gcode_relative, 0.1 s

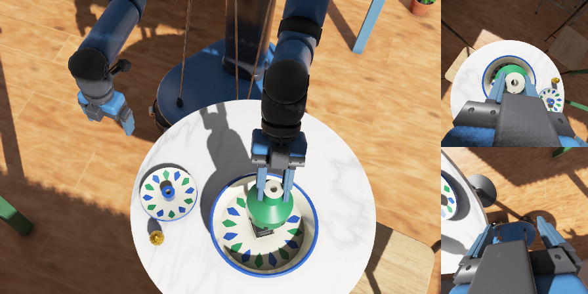R 551 -118 83, 0 0 -100, 0 -100 0, 94. L 635 317 248, 53 19 -82, 34 -94 0, 37. Camera 971 343 1067, -42 -17 -89, -39 92 1

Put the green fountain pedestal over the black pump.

T2 G91 G1 X0.6 Y-0.2 Z-14.4 A0.0 B0.0 C0.0 S27.6
